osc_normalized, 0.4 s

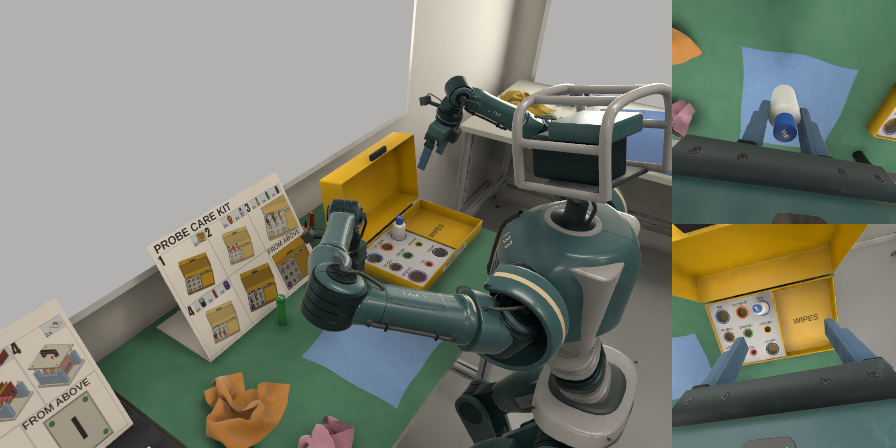R 470 -305 1077, 27 -1 -96, 2 -100 2, 98. L 419 184 954, 1 0 -100, 0 -100 0, 35. Base. Camera -109 931 1753, 49 -67 -56, -81 -59 0

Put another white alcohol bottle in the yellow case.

[0.000, 0.000, 0.000, 0.000, 0.000, 0.000, -0.79, 0.137, -0.413, -0.005, 0.000, 0.000, 0.000, 0.43, 0.000, 0.000, 0.000]
